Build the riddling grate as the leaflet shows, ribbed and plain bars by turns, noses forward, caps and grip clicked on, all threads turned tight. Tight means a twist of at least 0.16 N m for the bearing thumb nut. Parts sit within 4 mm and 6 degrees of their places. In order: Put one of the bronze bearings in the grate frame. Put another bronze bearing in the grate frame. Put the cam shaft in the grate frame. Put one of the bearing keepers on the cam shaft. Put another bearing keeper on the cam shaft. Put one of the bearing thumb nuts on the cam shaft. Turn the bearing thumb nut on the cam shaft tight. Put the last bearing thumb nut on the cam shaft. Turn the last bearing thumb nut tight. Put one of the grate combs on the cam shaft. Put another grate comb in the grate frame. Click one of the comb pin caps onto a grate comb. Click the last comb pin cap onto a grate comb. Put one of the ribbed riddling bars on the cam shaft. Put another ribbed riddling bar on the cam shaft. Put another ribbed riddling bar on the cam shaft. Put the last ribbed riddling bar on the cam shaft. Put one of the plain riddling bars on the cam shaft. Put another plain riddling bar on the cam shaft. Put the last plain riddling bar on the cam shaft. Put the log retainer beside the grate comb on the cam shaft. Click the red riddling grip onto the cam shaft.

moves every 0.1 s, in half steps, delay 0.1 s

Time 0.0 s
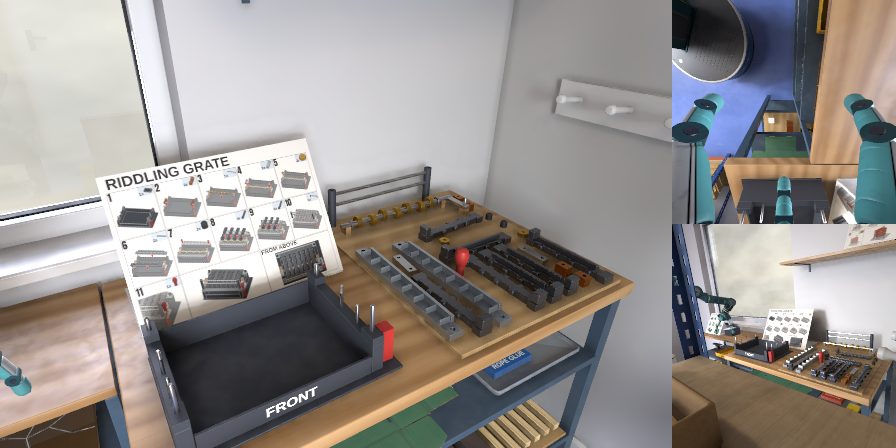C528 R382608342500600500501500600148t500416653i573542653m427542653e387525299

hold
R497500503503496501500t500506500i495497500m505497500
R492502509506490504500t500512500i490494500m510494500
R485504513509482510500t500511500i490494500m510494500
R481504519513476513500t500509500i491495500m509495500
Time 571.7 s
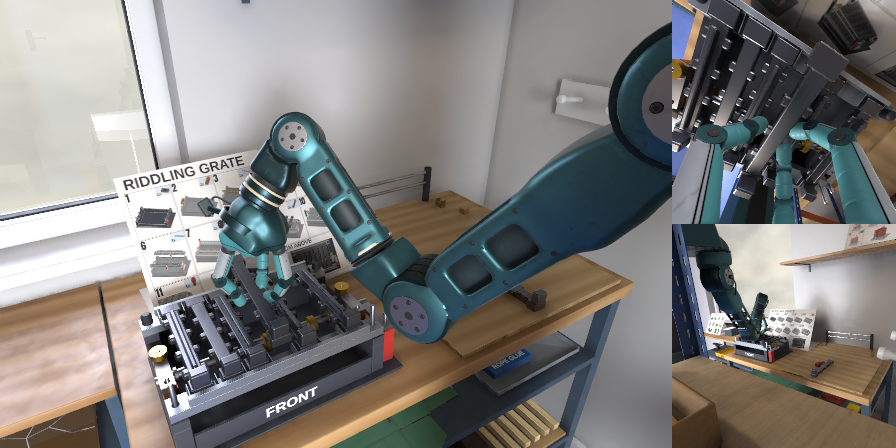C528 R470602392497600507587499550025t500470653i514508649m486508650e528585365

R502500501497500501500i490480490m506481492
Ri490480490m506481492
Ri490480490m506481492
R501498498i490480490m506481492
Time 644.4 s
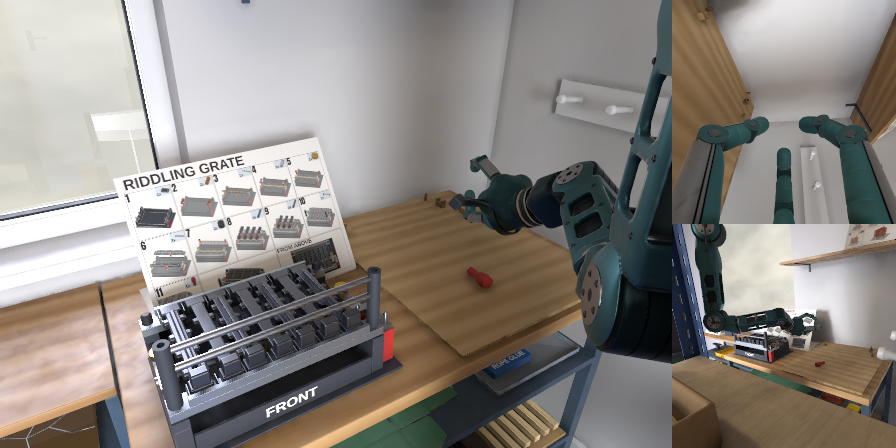C528 R566580444491510599563423513042t500471653i525515653m475515653e564558325

R511526494484522558500
R509528493482522558500
R509526493484522552500
R506516496490514533500
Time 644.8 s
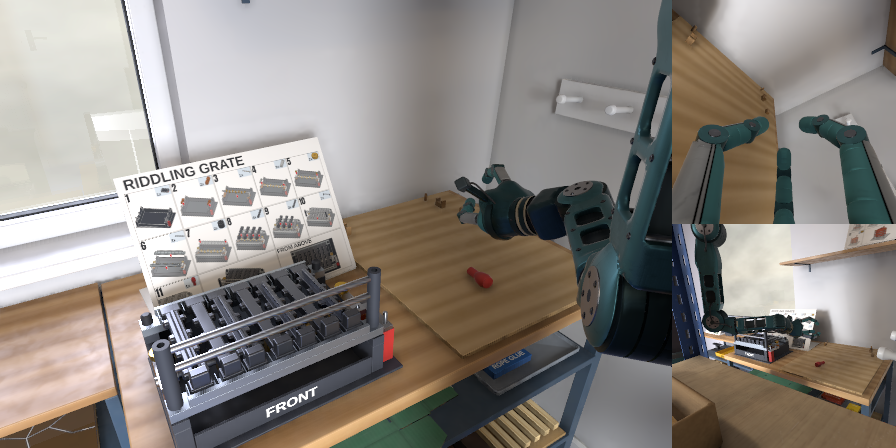C528 R569586442502521598590458507042t500471653i525515653m475515653e564558325

hold
R500500500499500502500
hold
hold
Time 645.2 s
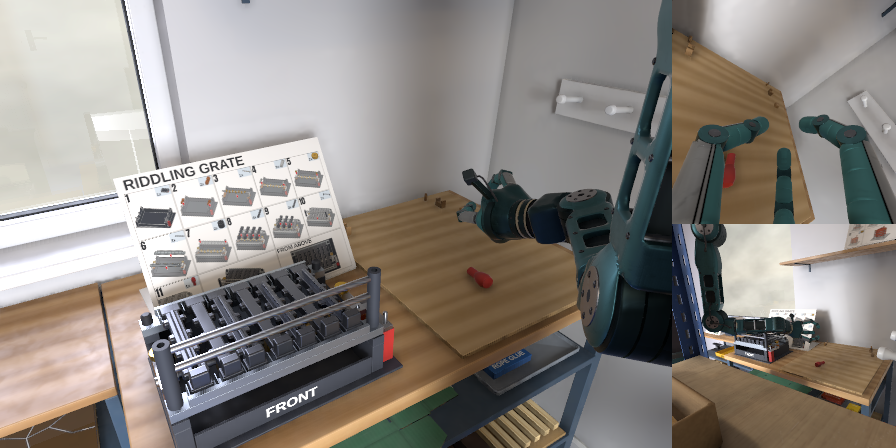C528 R570589442505526596596472503042t500471653i525515653m475515653e564558325

R503510497494508524500
R506520496487518546500
R509524495484522558500
R509524495484522558500
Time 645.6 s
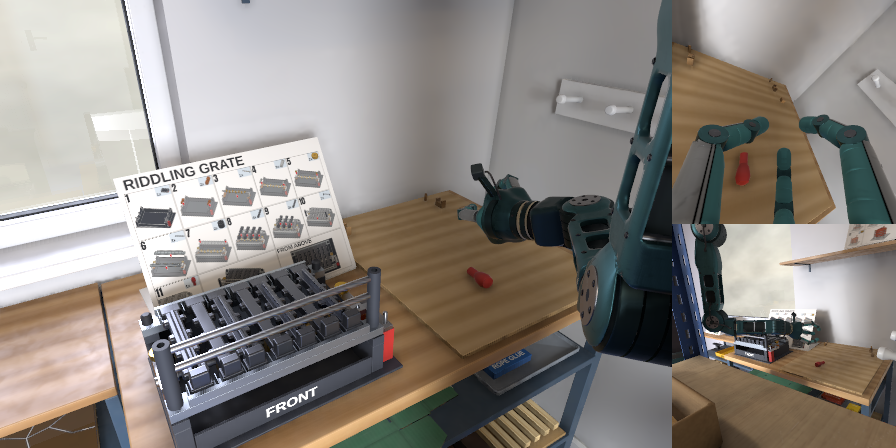C528 R570592441506533594600493496042t500471653i525515653m475515653e564558325

R509524495484522558500
R507524494482522558500
R507524494483520560500
R509526495483520560500
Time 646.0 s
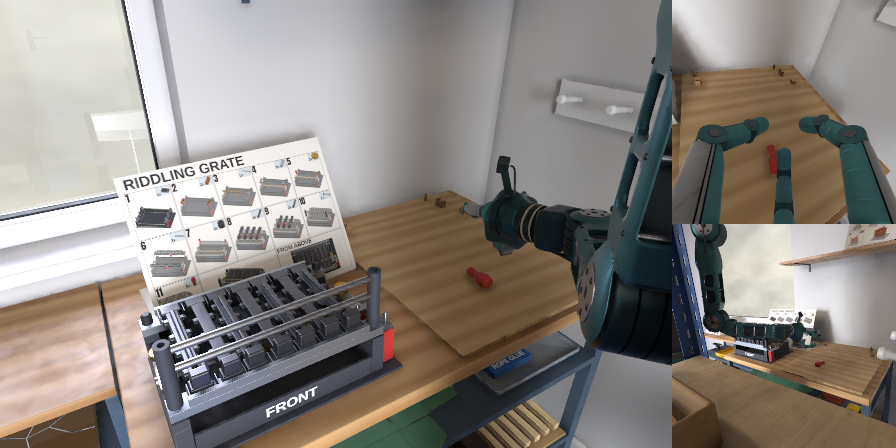C528 R572597440504547588592533479042t500471653i525515653m475515653e564558326

R509528495484520558500
R508530497482520558500
R509532495482520558500
R509534495482520558500
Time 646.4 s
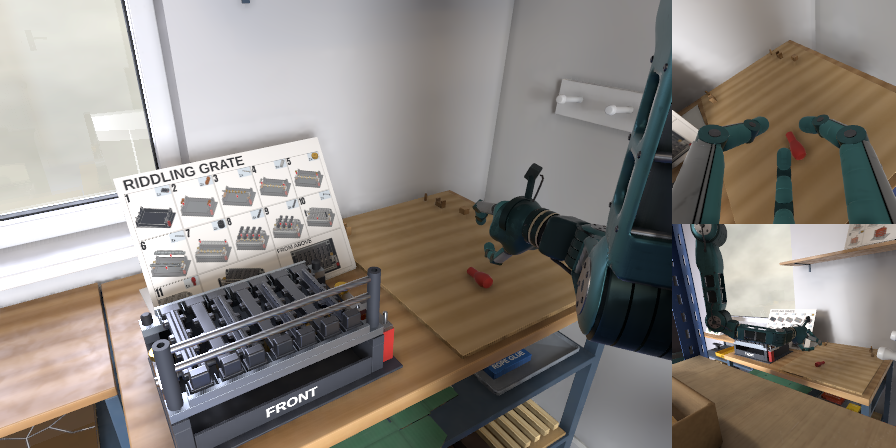C528 R574603439493557582566564461042t500471653i525515653m475515653e564558328

R507540494482520558500
R508546497482520553500
R506552496480514541500
R505554498481510529500
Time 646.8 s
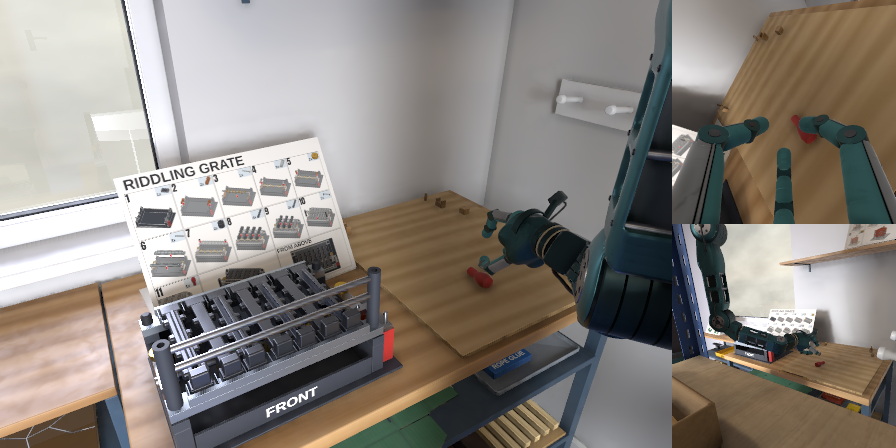C528 R575612438480562576531578445042t500471653i525515653m475515653e566558332

R502546501487506516500
R498532504492502508500
R498516504
hold
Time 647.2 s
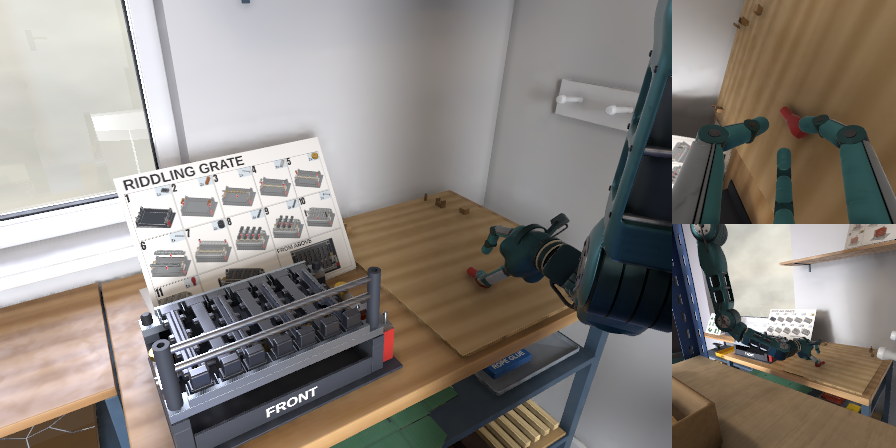C528 R575621438475565572520576438042t500471653i525515653m475515653e568558337

hold
hold
R500508504
R499516508499500497500
R499524513
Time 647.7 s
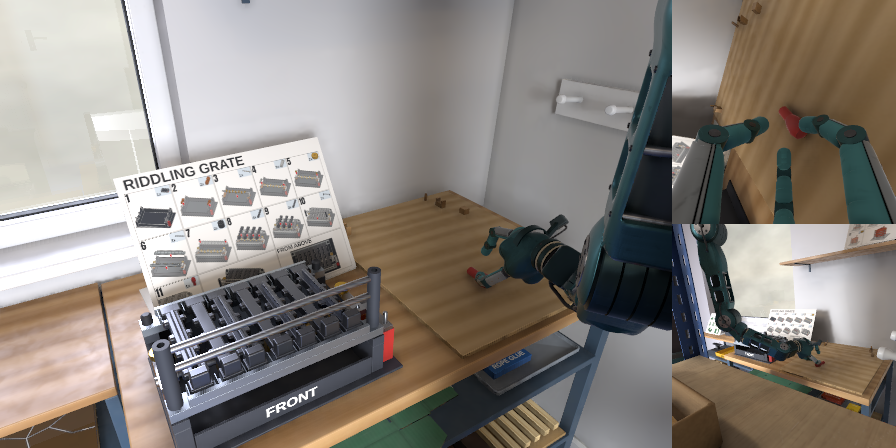C528 R575622438476566571521576438042t500471653i525515653m475515653e569558338

R497530512498498499500
R497530512
R497526512
R499518508
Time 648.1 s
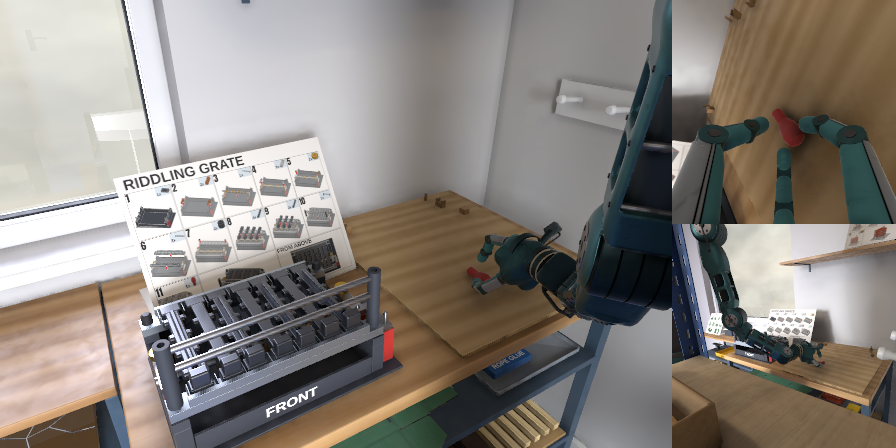C528 R574627440476566571522575437042t500471653i525515653m475515653e572557345

R498512506
hold
hold
hold
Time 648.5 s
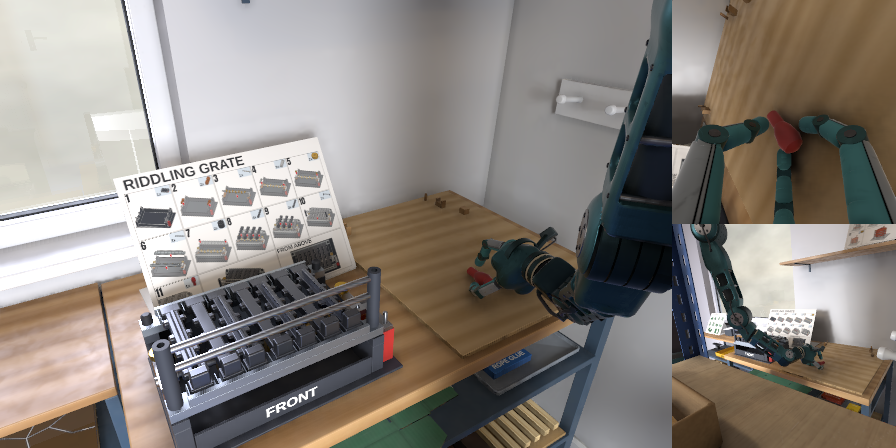C528 R574630442476566571522575437042t500471653i525515653m475515653e574556349

Rt500506500i495497500m506496500
Rt500512500i490494500m511494500
Rt500513500i489494500m512493500
Rt500513500i495497500m506496499
Rt500501498i494496496m507496495
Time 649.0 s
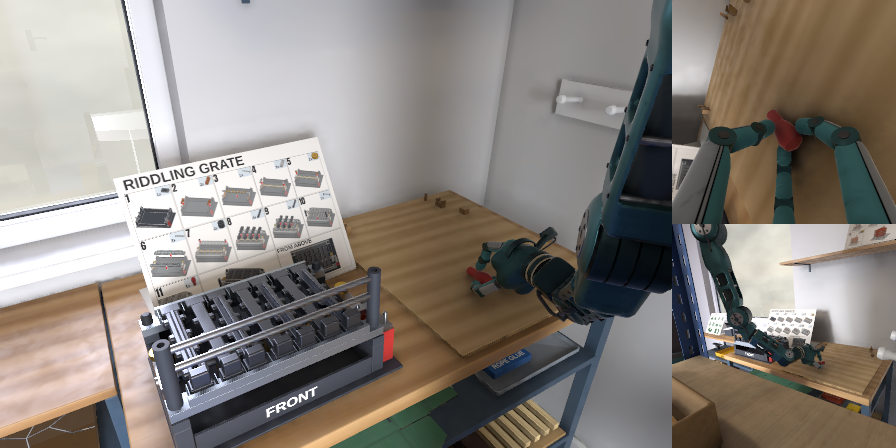C528 R574630442476566571522575437028t500481653i521512654m480512655e573556349

Rt500505495i485491491m515491490
R500502500t500511492i477487486m523487486
Rt500512493i477487487m523487487
Ri477487487
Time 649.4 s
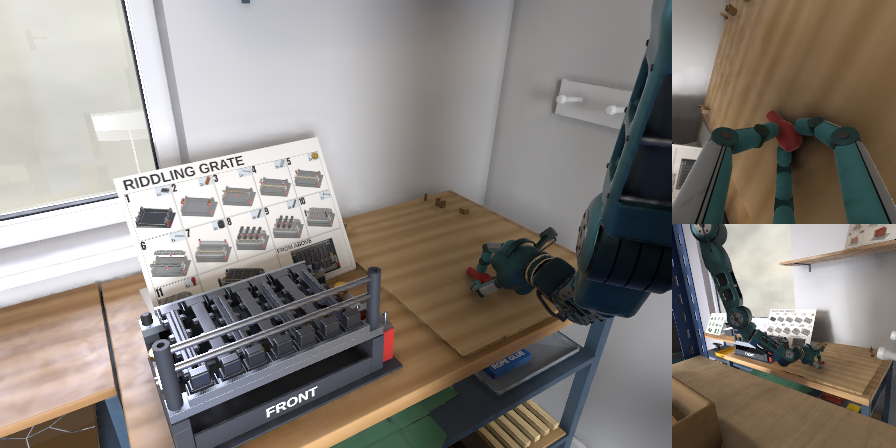C528 R574630442476567571522575437024t500484650i520512653m481511653e574556349

hold
hold
R500492500t500509495
R500482500
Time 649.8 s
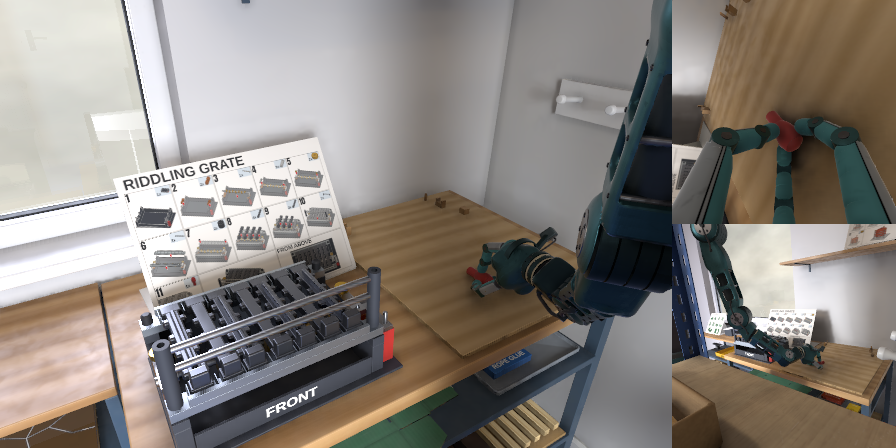C528 R574630442476566571522575437024t500485650i520512653m481511653e574556349

R500476500m523488487
R500472500
R500474500
R500476500i477487486m523488487
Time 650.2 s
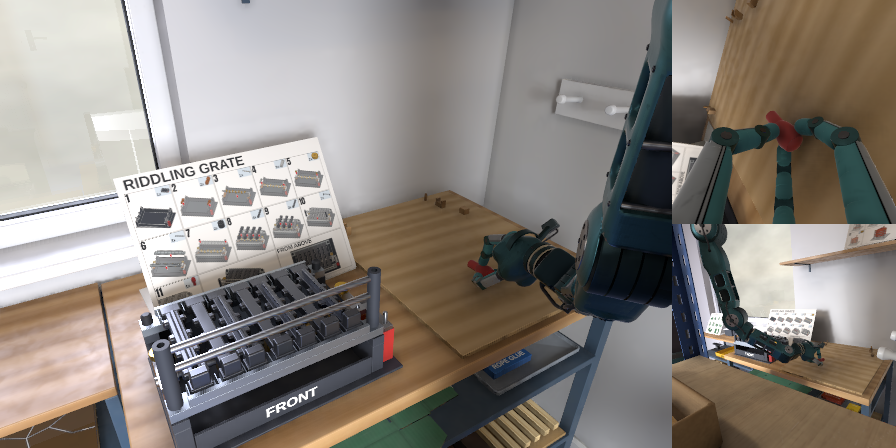C528 R574625442476567571522575437024t500485650i520512653m481511652e571557345

R500486500i476487486m523488487
Ri477488487m523488487
Ri477488487m523488487
Ri477488487m523488487
R500498500i477488487m523488488
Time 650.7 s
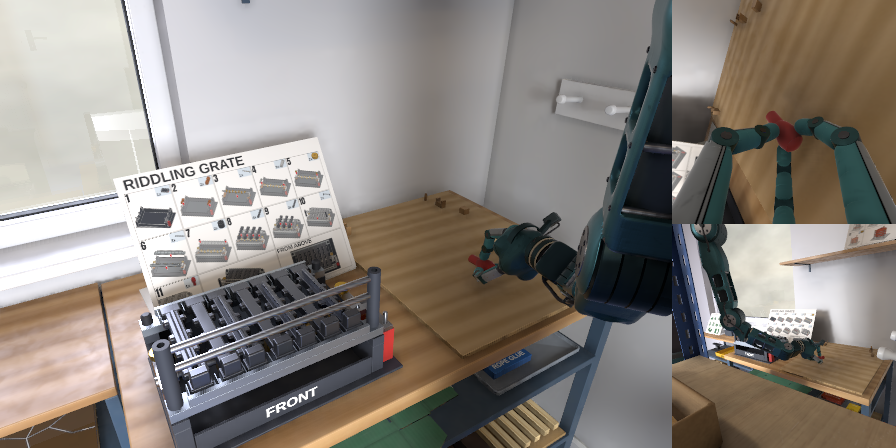C528 R574623442476567571522575437024t500485650i520512653m481511652e570558342

R500490500503500499500i477488487m523489488
R500480500503500497500i477488487m523489488
R497472503507496488500i477488487m523489488
R495466507514490478500i477488487m523489488
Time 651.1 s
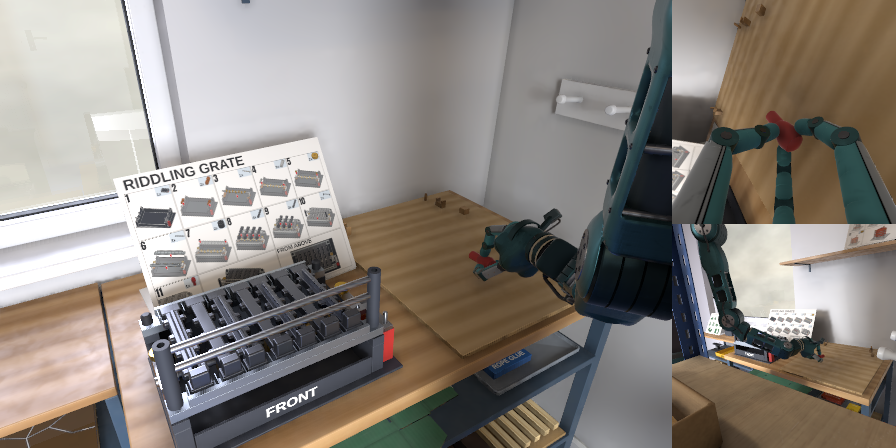C528 R574620442477566572524575439024t500485650i520512653m481511653e570558341

R492464509518484468500t500509496i476488487m523489488
R490466513518480462500i476488487m523489488
R488470519520478459500i476488486m523489487
R487472520521478457500i476488486m523489487
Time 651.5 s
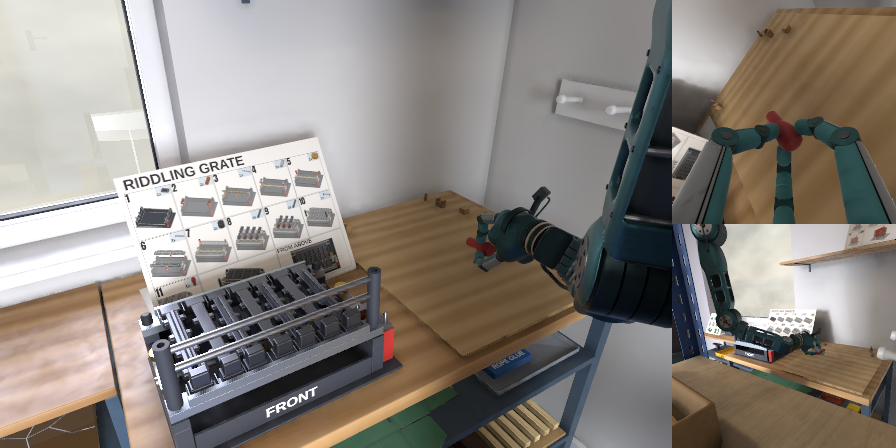C528 R572613444483562577548573452024t500485650i520512653m481511653e568558338

R486474522521478457500i476488486m523489487
R484476522519476456500i476488486m523489487
R483478523519474456500i476488486m523489487
R481478524520474459500i476488486m523489487
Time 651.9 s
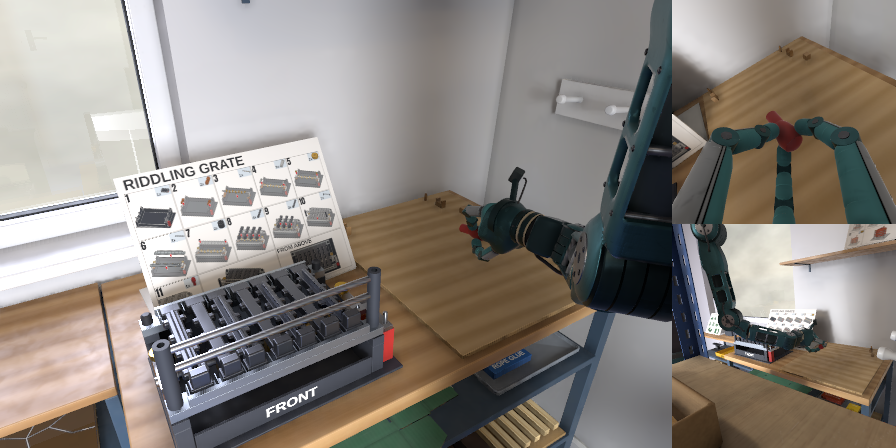C528 R569607449488554583576559472024t500485650i520512653m481511652e569558340

R479478528522474459500i476488486m523490487
R477480527522474459500i476488486m523490487
R477482529520474459500i476488487m523490488
R475482528520472459500i476488487m523490488
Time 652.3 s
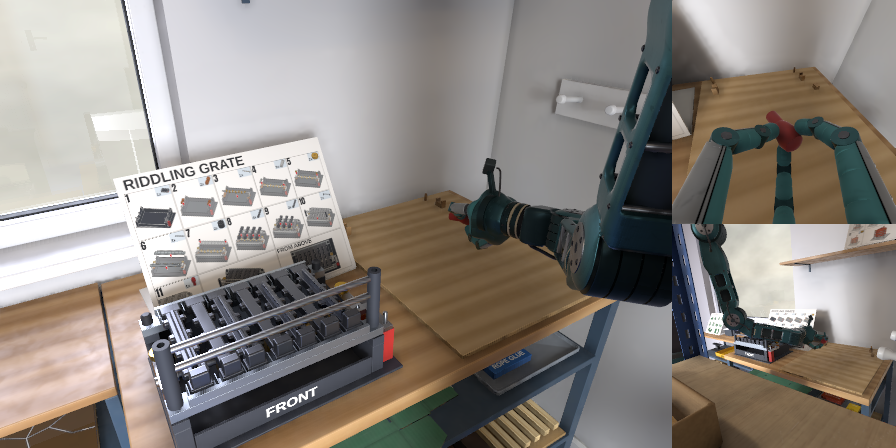C528 R565603455487545589594535496024t500485650i520512653m481511652e570557344

R473482528521472461500i476488487m523490488
R472484525521470461500i476488486m523490488
R472486525521470461500i476488486m523490488
R473488523523468462500i476488486m523490488
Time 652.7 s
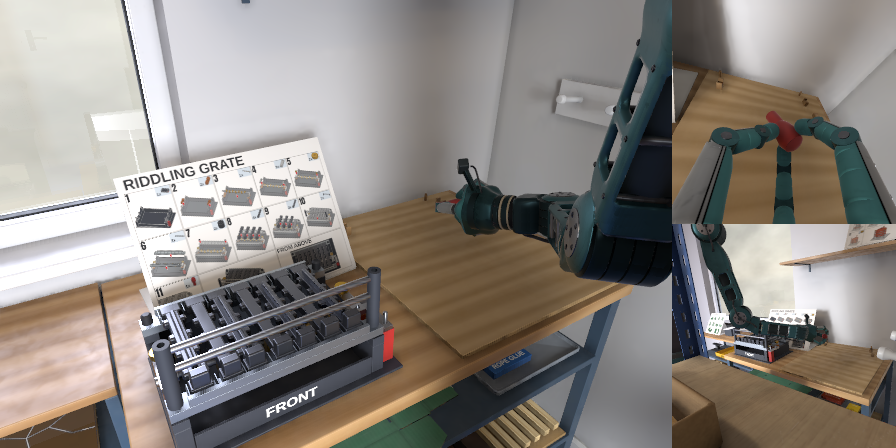C528 R559599461481535592598505519024t500485650i520512653m481511652e571556351

R473488523522468464500i476488486m524490488
R472488520519468465500i476488486m524490488
R471490516519466465500i476488486m524490488
R473492512521466466500i476489486m524490488
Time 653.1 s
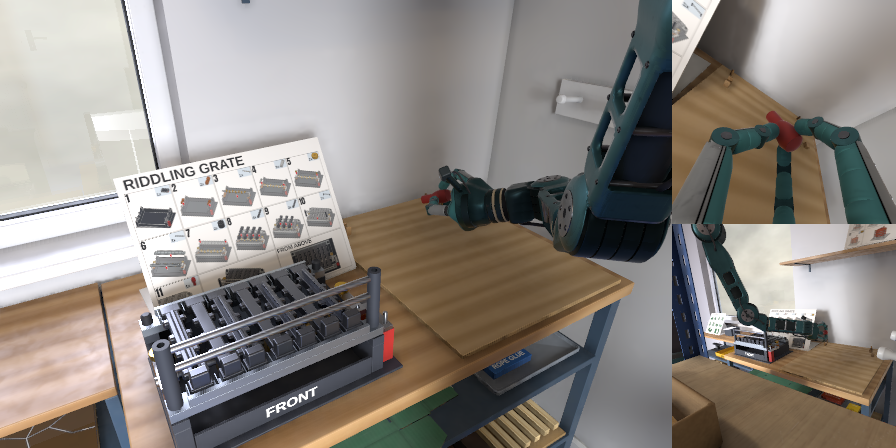C528 R553596465468528591589476539024t500485650i520512653m481511653e573554358

R473492508521466466500i475489486m524490488
R474492504521464466500i475489486m524490488
R475494498520464467500i475489486m524491488
R476494494522462468500i475489486m524491488
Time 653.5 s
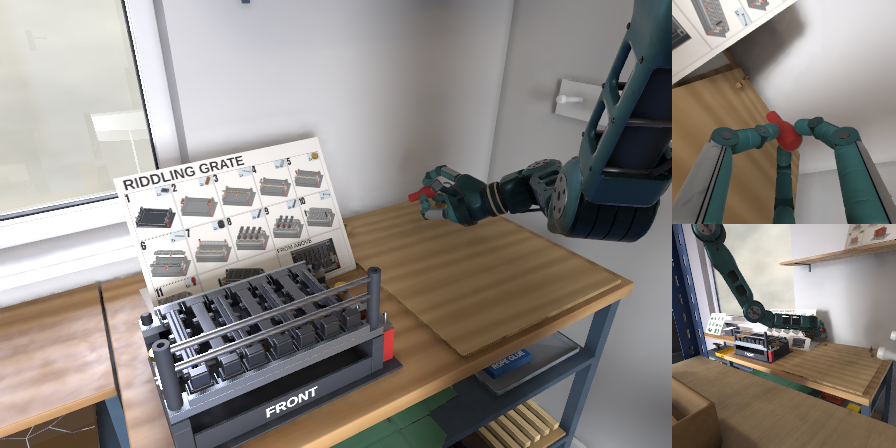C528 R547595466451524584567448553024t500485650i520512652m481511653e573552365

R477496488520462467500i475489486m524491488
R477496483522462468500i475489486m524491488
R477498477522462470500i475489486m524491488
R480498472522462470500i475489486m524491488
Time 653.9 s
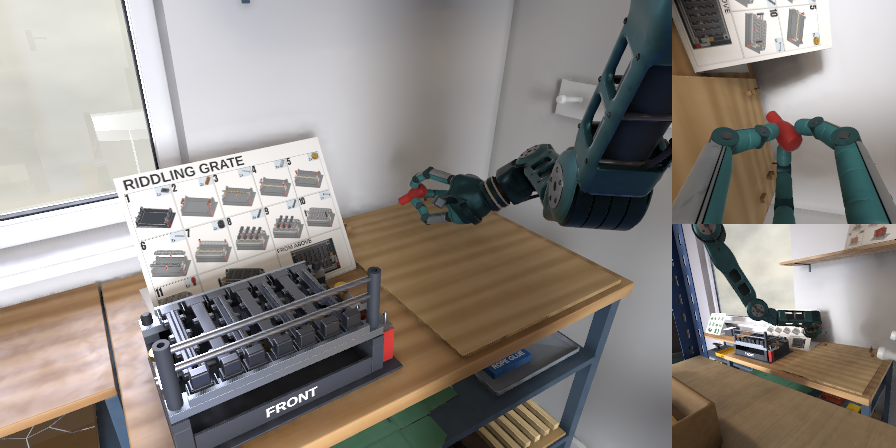C528 R541594463435524572537427558024t500485650i520512652m481511653e573550369

R483498469522462470500i475489486m524491488
R483498462523462473500i475489486m524491488
R483498458523460473500i475489486m524491488
R483500454521460472500t500508496i475489486m524491488
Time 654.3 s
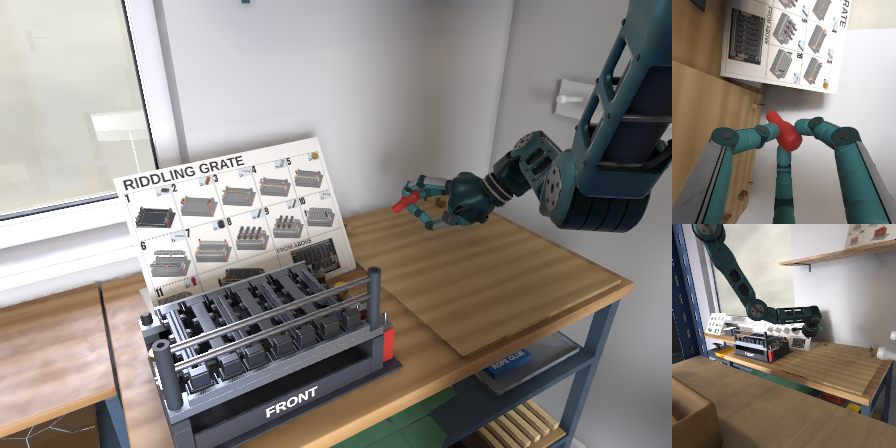C528 R537594456423528557506414551024t500485650i520512652m481511653e572551368

R485498450522460470500i475489486m524491488
R485498448521460472500i475489486m524491488
R485500444521458472500i475489486m524491488
R486498442520458474500i475489486m524491488
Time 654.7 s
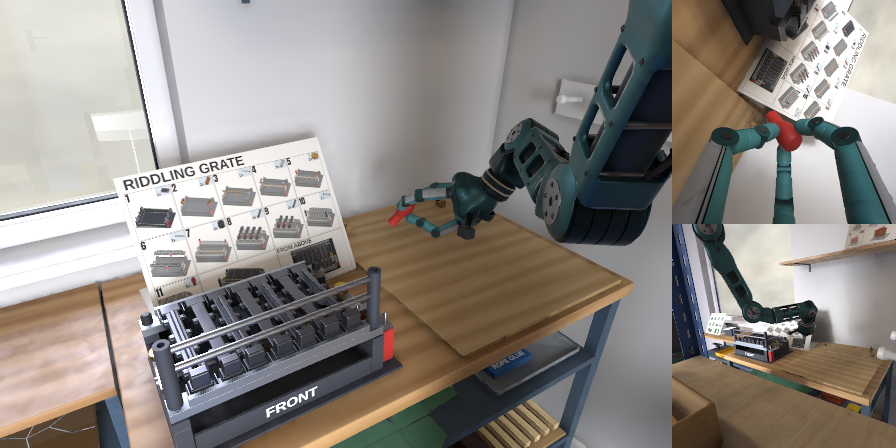C528 R534594445416538538474410534024t500485650i520512652m481511653e570553364

R487498440520458474500i475489485m525491487
R485498439518458473500i475489485m525491487
R486500437515456474500i475489485m525491487
R486500437514456473500i475489486m524491488
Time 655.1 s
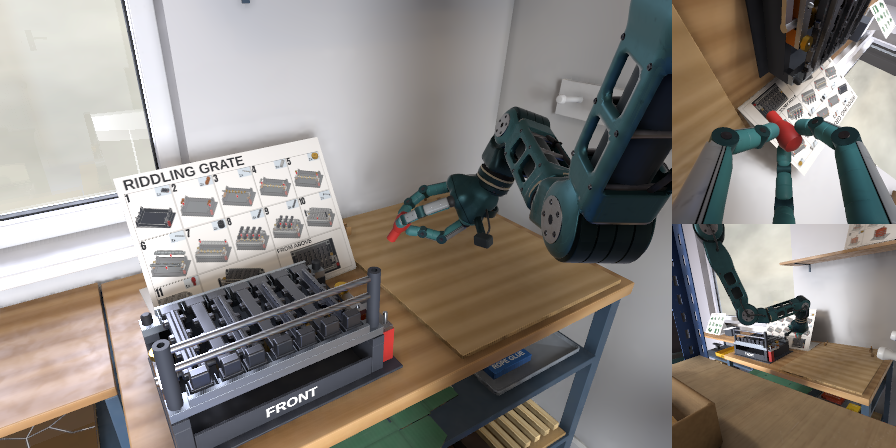C528 R531594431416551518450414510024t500485650i520512652m481511653e568555358

R487498440511456474500i475489486m524491488
R484498441511454474500i475489486m524491488
R485500444508452475500i475489486m525491487
R484500445507452475500i475489486m525491487
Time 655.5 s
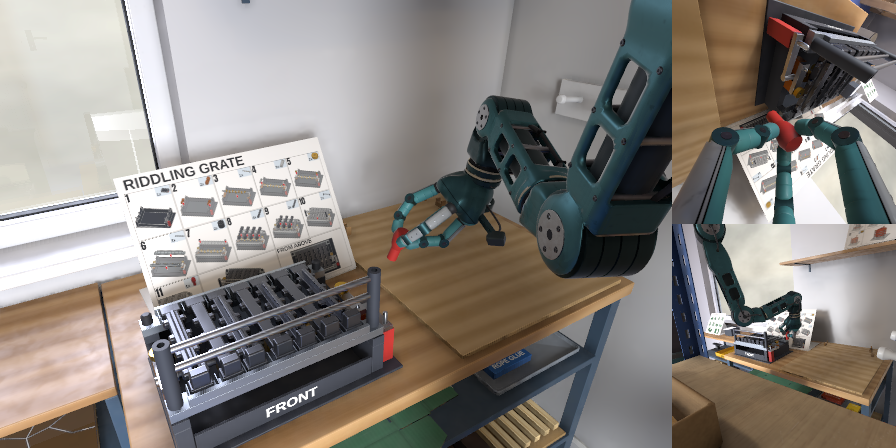C528 R528594418425566497435426483024t500485650i520512652m481511653e565556353

R483500447504452476500i475489485m525491487
R480500450501454477500i475489485m524492487
R477502451501454478500i475489486m524492488
R477502451500454480500i475489486m524492488
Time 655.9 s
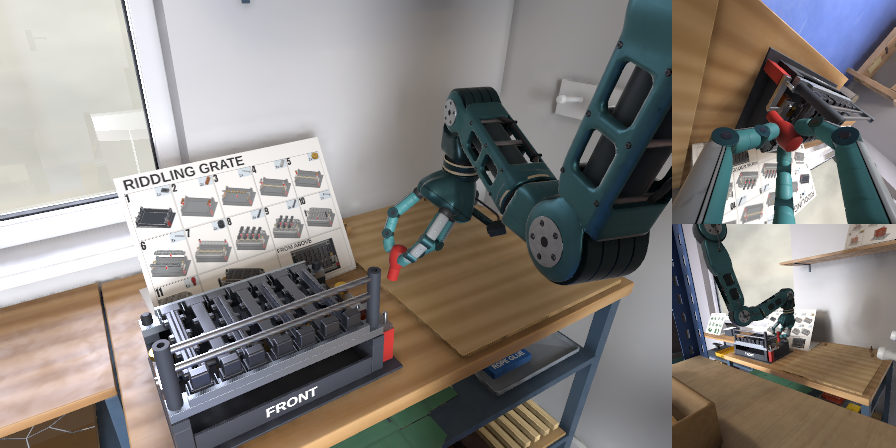C528 R525595406443578476433438459024t500485650i520512652m481511652e563556351

R476506455496460483500i475489486m524492488
R475508461495468487500i475489486m524492488
R480514472495480491500i475489486m524492488
R486518481493490495500i474489486m525492488
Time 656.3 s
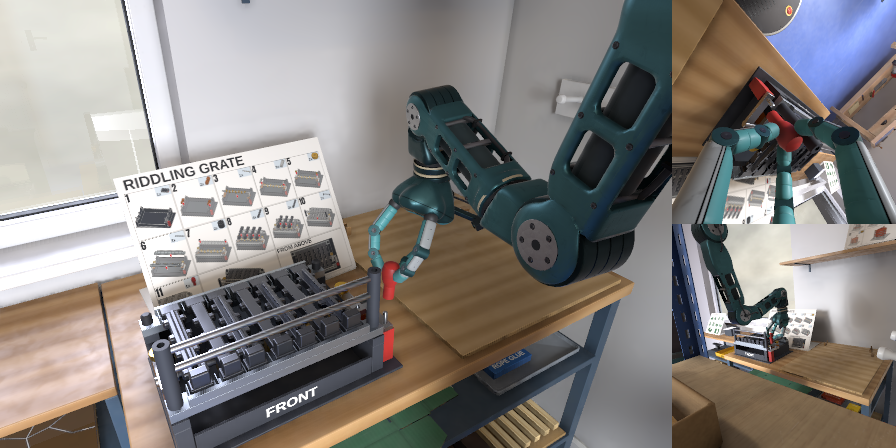C528 R521596397461583461439445443024t500485650i520512652m481511652e559556351

R492514492i474489486m525492488
R498504499i474489486m525492488
Ri474489486m525492488
Ri474489486m525492488
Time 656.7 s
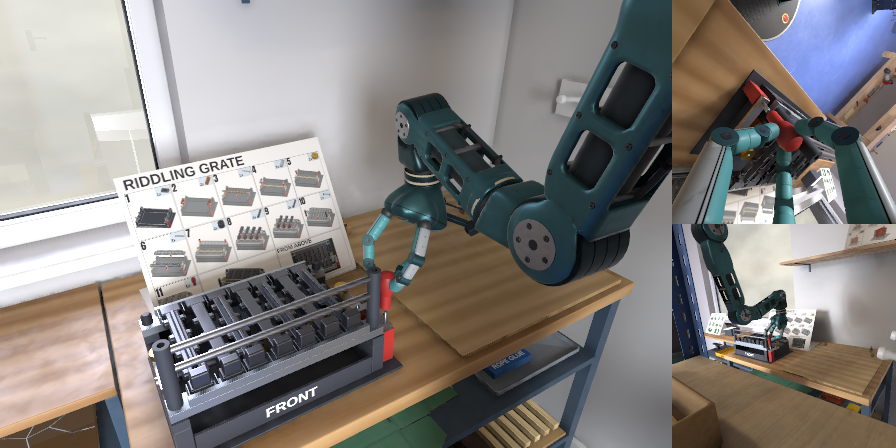C528 R519599396463583458440444443024t500485650i520512652m481511653e558556352

Ri474489486m525492488
R497504501501498498500i474489486m525492488
R497508501502498496500i474489486m525492488
R499510502502500496500i474490486m525492488
R499510502t500507497i474490486m525492488
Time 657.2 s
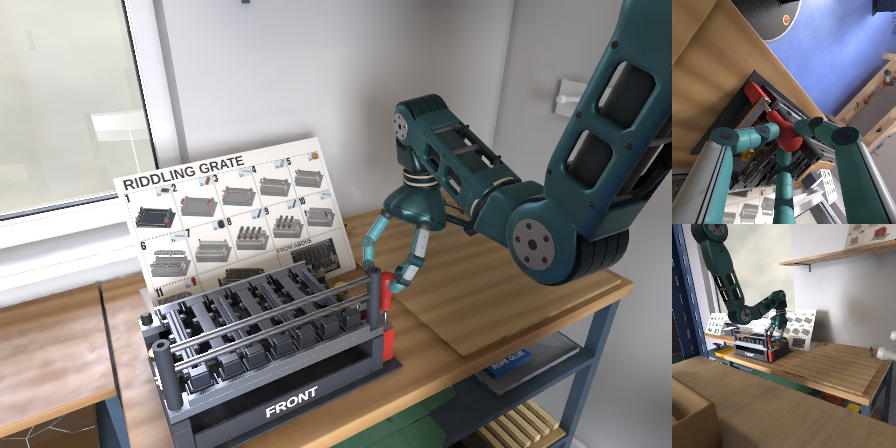C528 R519599396464583458440445442024t500485650i520512652m481511653e558556352

R499512502i474490486m525492488
R500512500i474490486m525492488
R500510500i474490485m525492487
R501514498i474490485m525492487
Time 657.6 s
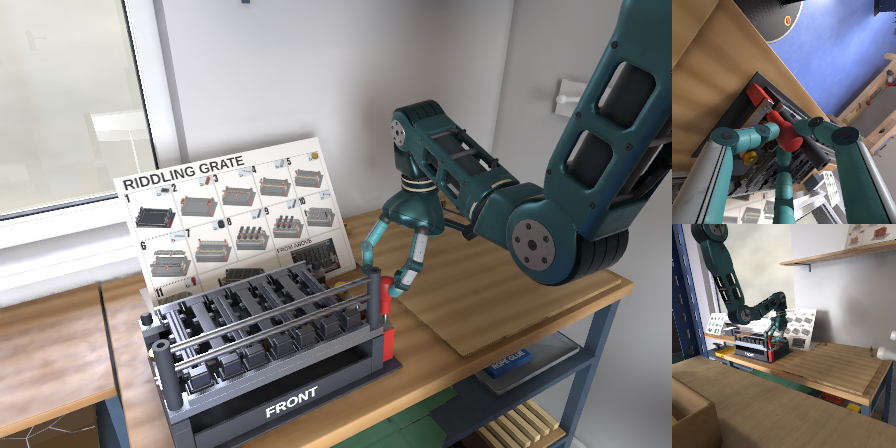C528 R519601396465584458439446442024t500485650i520512652m481511653e558556352

R500516500501500498500i474490486m525492488
R499512502i474490485m525492487
R499510502i474490485m525492487
R500512500i474490486m525492487
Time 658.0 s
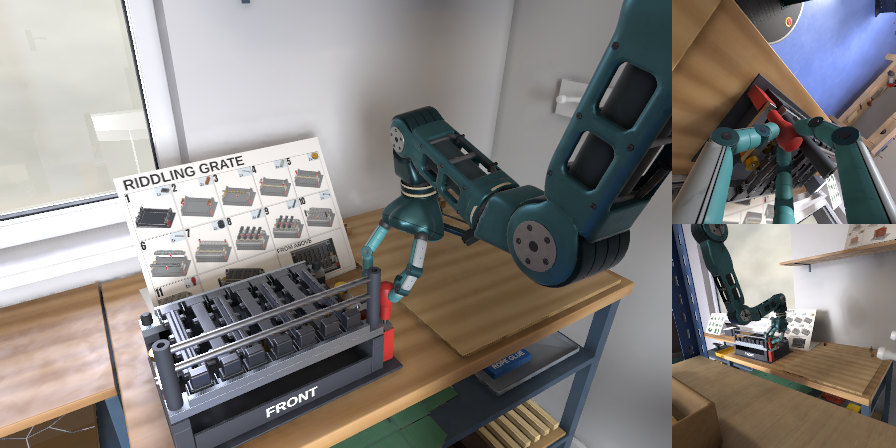C528 R519604396465584458439446442024t500484650i520512652m481511653e558556351

R500512500i474490486m525492487
R500510500i474490486m525492487
R500510500i474490486m525492487
R500512500i474490486m525492487
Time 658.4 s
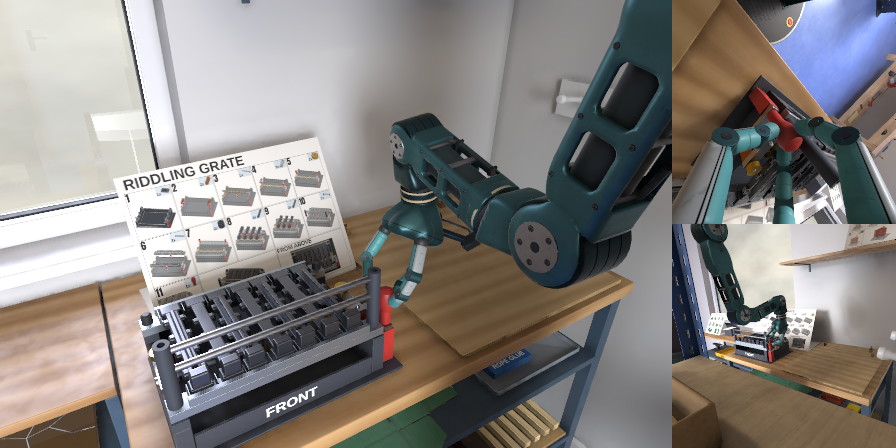C528 R519606396465584459439446442024t500484650i520512652m481511653e558556351

R500514500i474490486m525492487
R500518500i474490486m525492488
R500522500i474490486m525493488
R499522502t500510494i478487488m522487487
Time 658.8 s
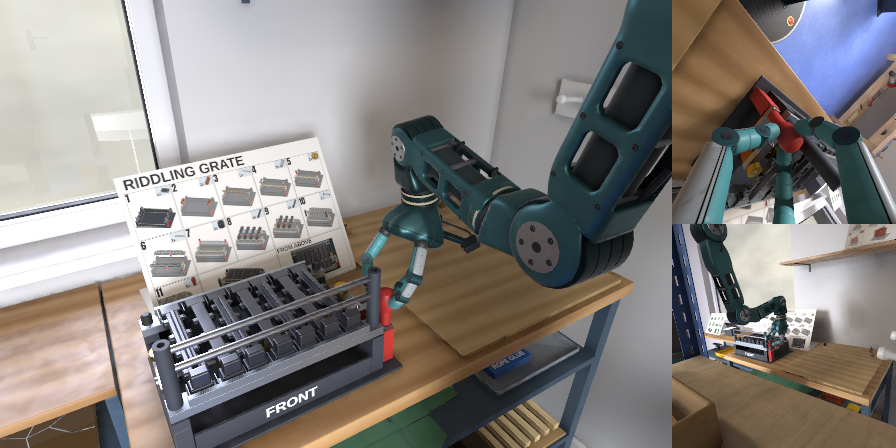C528 R519607396465584459439446442024t500485650i521512652m481511652e558556351

R497520501t500509495
hold
Rt500504499m522487488
hold
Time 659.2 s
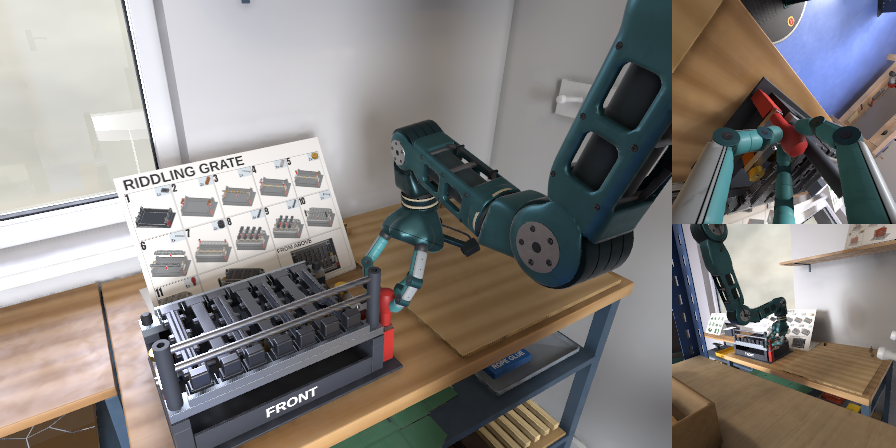C528 R520609396465584459439446442020t500489647i521512652m482510652e558556351

hold
R496506498
R496500498t500503499i482490492m517491491
Rt500501500i494497498m506497498
Rt500500499i501500500m500500499
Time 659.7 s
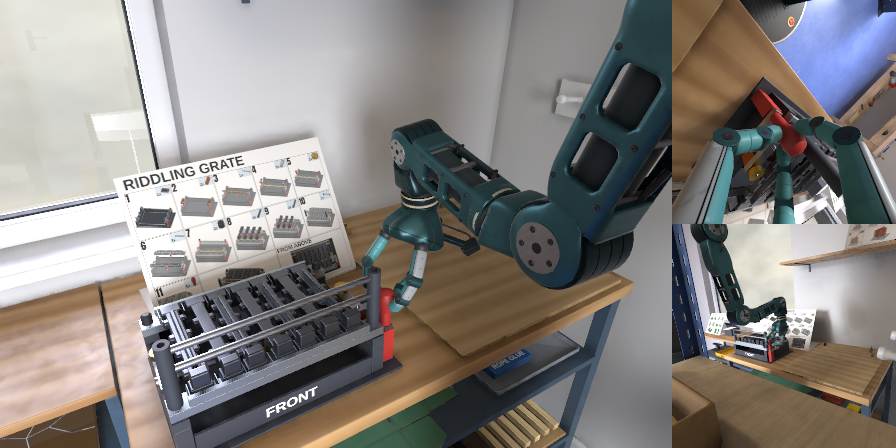C528 R520608396465584459439446442021t500489648i521512652m482510652e558556351

Rt500499500m499501500
Rt500498500i501501500m499501500
Rt500497501m498501500
R498500499t500491502i504503500m495503500
Rt500482503i509505499m491505500
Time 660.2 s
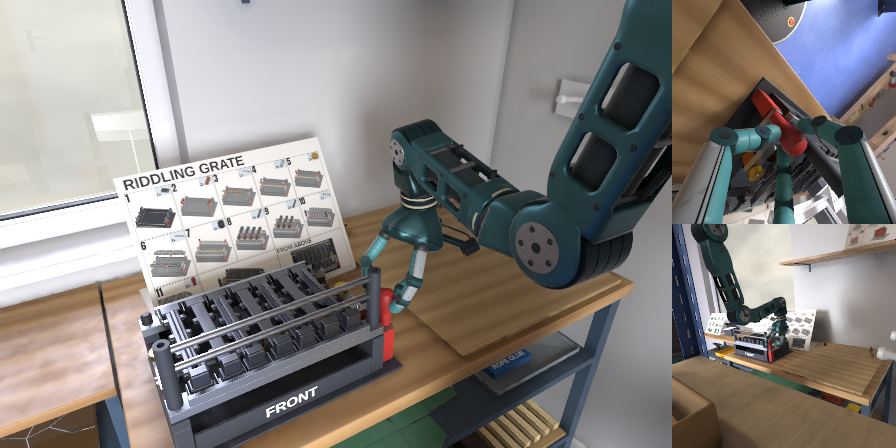C528 R519609396465584459439446442026t500486648i523513652m480512652e558556351

Rt500482504i509505500
Rt500489503i504502500
Ri499499500
hold
